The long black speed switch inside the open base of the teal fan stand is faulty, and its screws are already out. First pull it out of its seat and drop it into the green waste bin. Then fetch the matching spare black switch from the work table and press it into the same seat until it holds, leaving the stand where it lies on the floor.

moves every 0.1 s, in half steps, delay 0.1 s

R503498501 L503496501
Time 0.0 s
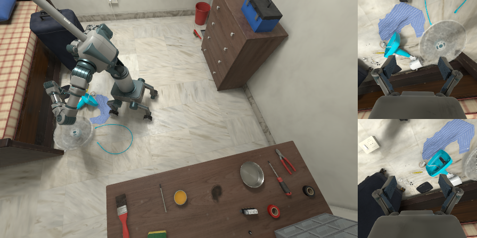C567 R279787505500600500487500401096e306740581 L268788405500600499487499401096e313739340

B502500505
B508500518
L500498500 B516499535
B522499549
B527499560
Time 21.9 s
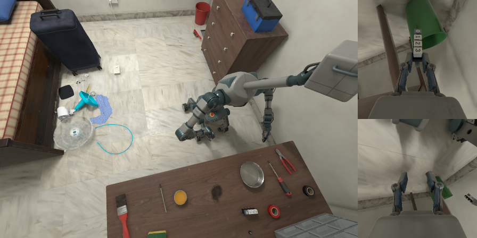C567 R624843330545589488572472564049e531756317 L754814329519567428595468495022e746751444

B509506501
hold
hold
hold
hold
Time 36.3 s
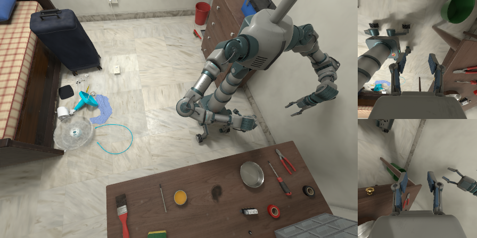C567 R635689325562570536546430555049e523653327 L711690346501600500533500406055e757651409

hold
R499498503
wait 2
B502499499
B508494495
B517486489
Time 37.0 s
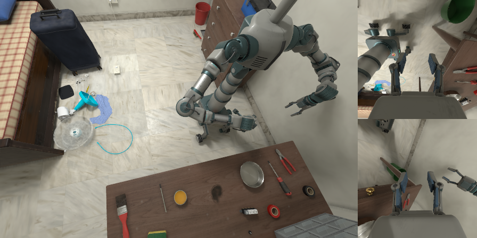C567 R635689326562570536546430555049e522653327 L711690346501600500533500406055e757651409

B526479483
B533472478
B539467473
B545463470
B549461468
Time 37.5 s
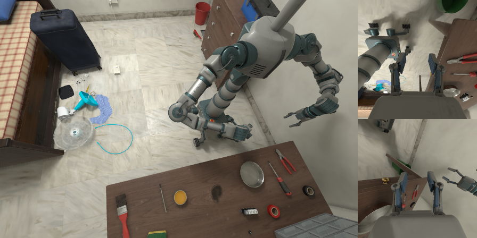C567 R622689307564570532550431552049e509652317 L700690323500600500526500403055e749651381

B551459466
B551458465
B550459466
B547461468
B543465471
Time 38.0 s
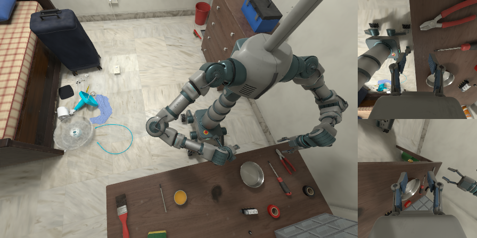C567 R593689272568570523557430544049e481653296 L672690277501600500513500401055e728651325

B537469475
R501496504500500500500 B530475479
R504496505 B523482484
B515489490
hold
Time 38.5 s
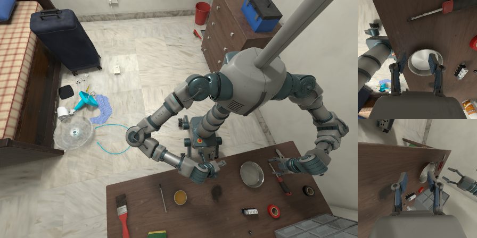C567 R574690255570569517559430539049e467653289 L653690254501600500505500400055e716651301

hold
hold
hold
hold
hold
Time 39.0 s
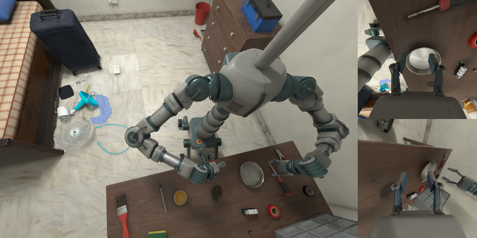C567 R574689255570570517560430539049e467653288 L653690253500600500504500400055e715650300

hold
hold
hold
hold
L489498483
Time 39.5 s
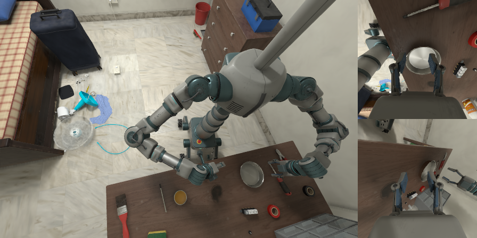C567 R573689254570569517560430539049e466653288 L652690252501600500504500400055e715651299

L477498459e474500458
L465500438e464494441
L458500424
L454498419
L453498417
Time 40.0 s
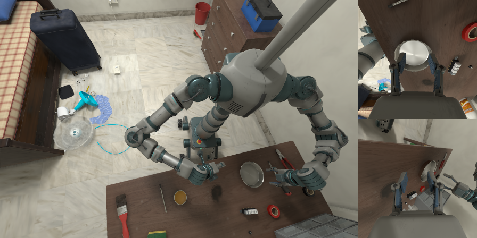C567 R573689254570570517560430539049e466653288 L646690240501600500504500400055e707651288

L453500417
L454500419
L454500419
L453500417
L455500416
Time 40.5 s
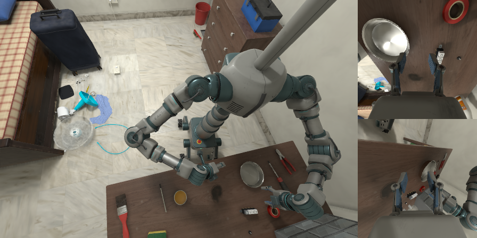C567 R573689254570569517560430539049e466653288 L633691217501600501504501400055e689651272

L456498420
L464498434
L474498452
L487498475
hold
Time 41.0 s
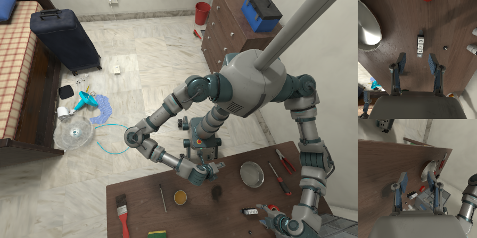C567 R573689254570569517560430539049e466653288 L622692197501600501504501400055e670646261

hold
hold
hold
L509512501499498503492
L520530501
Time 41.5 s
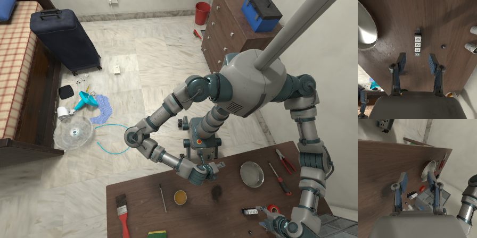C567 R573689254570569517560430539049e466653288 L622692196500600500504500400055e669645260

L529546504
L531554504
L523556505
L514552503
L505546502
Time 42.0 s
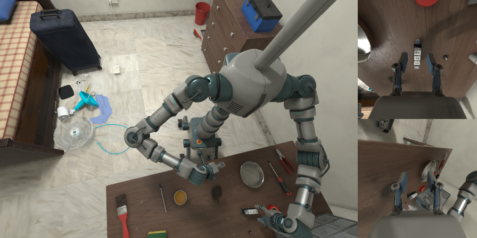C567 R573689254570569517560430539049e466653288 L628706196499600500505500400047e671652264

L501540502
L501534504
L501524504
L501510502
hold
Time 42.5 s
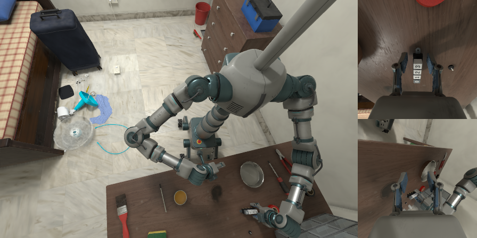C567 R573689254570569517560430539049e466653288 L628715196499600500505500400047e670655265

hold
L503496503500498500460
L503498503500498500460
L503498501500500500460
L501496502500500500464
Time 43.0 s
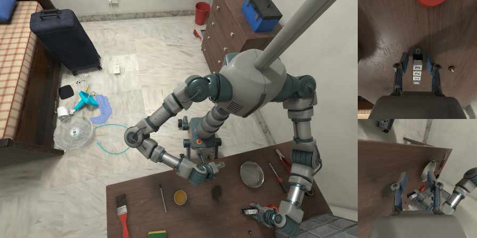C567 R573689254570569517560430539049e466653288 L628716196500600500506500400036e670655265

hold
hold
R501496502498500501500 L503494503
R501494497492498501500 L503472501
R502494493484498502500 L501446502e509476490
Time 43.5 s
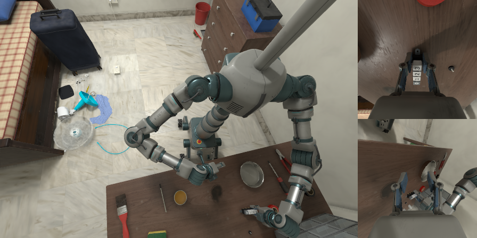C567 R573689254570570517560430539049e466653288 L628716196500600500506500400023e670655265

R502492489475498501500 L498418505503498501500e510464486
R502490487468496501500 L495406508506494504500
R501486485465494502500 L490414512513486506500
R500488483465494504500 L483436519522478507500
R502488482465496504500 L480456522525474510500
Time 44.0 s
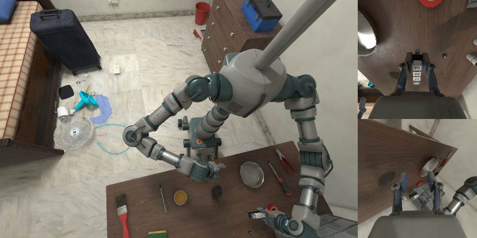C567 R573687250569573500559445559049e465651289 L626695198496600506513507401023e671647262

R502488482465496502500 L478468521523474511500
R501488485465496502500 L480474522523472511500
R501488485465496502500 L478476523523472511500
R503488484465496502500 L478476523523474511500e486488490
R503488484467494501500 L480478522525474510500e490482491
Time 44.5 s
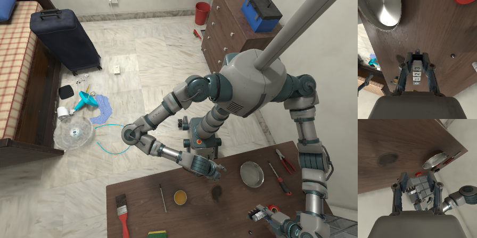C567 R573685245567571481557466574049e463651291 L621688203484596523534528410023e667646260

R501488485467494501500 L481476519523474511500e495482493
R501488485465496502500 L480476520523474511500e496488495
R501488485465496502500 L480476522523472511500e499494496
R503488484465496504500 L480476522523472511500e502498499
R503486484465496504500 L480476520523474511500e504496501
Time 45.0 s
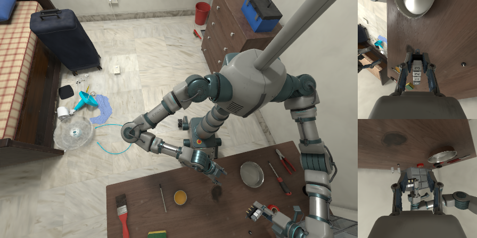C567 R573682240568562460554496584049e462652294 L614682208466586539552551432023e668643259

R503486486465496502500 L480476520523474511500
R501486485465496502500 L480476520523474511500
R501488485467494501500 L478476521524474513500
R503486484467494501500 L480476520524474513500
R503486484465496502500 L480476520523474511500
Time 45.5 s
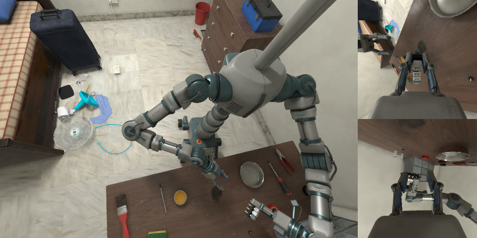C567 R573680236568550447550521584049e462654297 L609677213450574545560567456023e670645261

R503488486465496502500 L480476520523474511500
R502488487465496502500 L480476520523474511500
R501486485465496502500 L480476520523472511500
R503486484465496502500 L480476520525472510500
R503486484465496502500 L480476520524474513500
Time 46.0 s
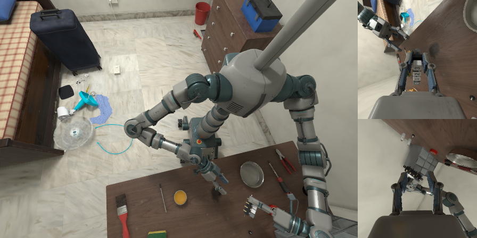C567 R573677231570532436546549574049e462659301 L602671217432558544560579488023e674652265

R503486486467494501500 L479476518524474513500
R502486487465494502500 L481476518523474511500
R502486487465496502500 L481474518523474511500
R502488487465496502500 L480476520523474511500
R502488487467496501500 L481476519523474511500
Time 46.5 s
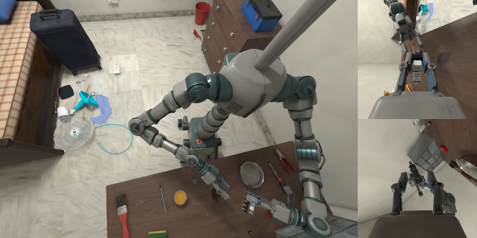C567 R573674226573511432542571557049e465666306 L596665222417542536551584520023e678659271

R502488489473496501500 L484480514519478510500
R502490493479498501500 L489484510513484508500
R501494496487500500500
R502496499496500499500 L499496504503498501500
hold
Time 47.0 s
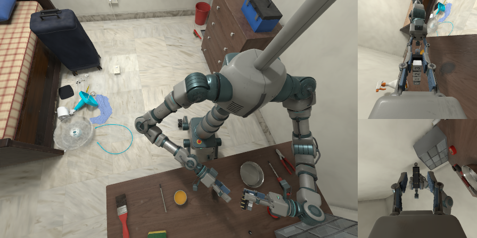C567 R573672223574497433539583540049e470674311 L592661225409532527540582540023e682665277

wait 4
R501496504
hold
hold
hold
R523486494
R544476486502500499500
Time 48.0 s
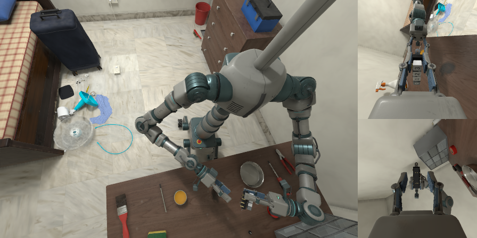C567 R573672223574497433539583540049e470674311 L592661225409531527540582541023e682665277

R550476484
R545480488
R539482490
R531486493
R518490498
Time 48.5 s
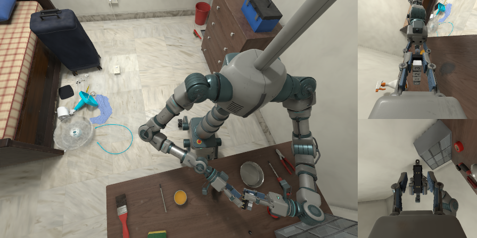C567 R585667219574497433540582541049e476674299 L592661225409531527540582541023e682665277

hold
hold
R501496504499500498460
R501498502499500498460
R501498502500500500460
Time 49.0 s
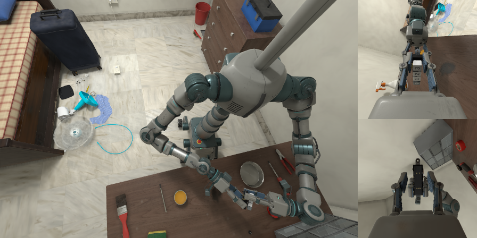C567 R587666219575497433540582541046e478675297 L592661225409531527540582541023e682665277

R501496502500500500460
hold
hold
hold
hold
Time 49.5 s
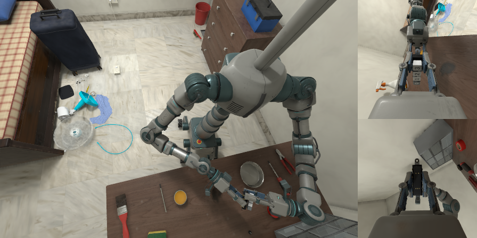C567 R587666219575497433540582541023e478675297 L592661225409531527540582541023e682665277

L501498504500500500524
hold
hold
hold
hold
hold
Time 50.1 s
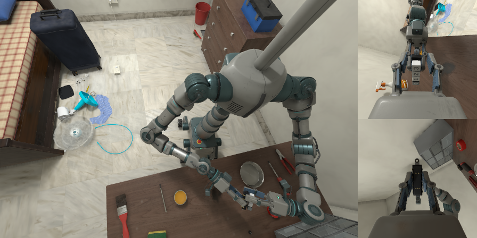C567 R587666218575497433540582541023e478675297 L593662225409531527540582541047e682665277

R495500504 L512492498498500501526
R486502507 L533484492
R475506507504502501500 L559482487497502499500
R463514505512506498500 L579484482490506497500
R461520499520510497500 L577492485483510493500
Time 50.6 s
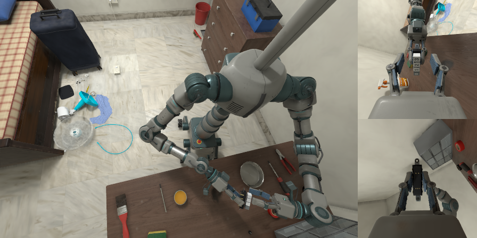C567 R584667219574498433540581542023e476674300 L599659223409532527540582540072e685663277

R466520493526514497500e480478499 L559506494475514490500
R471518489530514495500 L539520501470518487500
R473518489532516495500 L529526504468520488500
R474520488532516495500 L525528506470518487500
R473520489533516497500 L525526506470518487500
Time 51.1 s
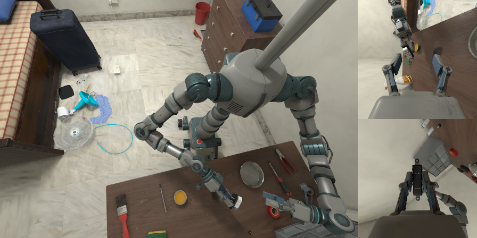C567 R575673217566512426549567555023e471669301 L614663221416546530551585514073e689658276

R473518489533516497500 L525524506468518488500
R473516489532516495500 L525526504468518488500
R473518489532516495500 L525528504470518487500
R473518491532514495500 L525526506470520487500
R475518490532514495500 L525524506470520487500
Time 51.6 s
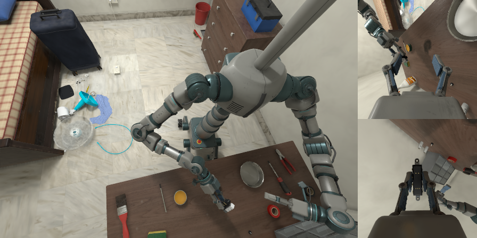C567 R567680213555535424562544565023e468664297 L622671222428564527560577477073e693656278

R474518488532516495500 L527524503470518487500
R473518489532516495500 L527526503470518487500
R473518491532516495500 L525526504470518487500
R473518491533516497500 L525526504468518488500
R473518489533516497500 L525526504468518488500
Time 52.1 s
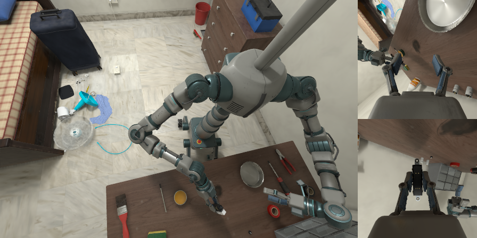C567 R560685210548553430572522566023e467660294 L628678222439577519561561450073e696656281

R473518489532514495500 L525526504470518487500
R473518491532516495500 L525524504470518487500
R476516492528514496500 L523522505473516491500
R483512493522510496500 L518516504478512493500
R488506496514508497500 L513510502485508495500
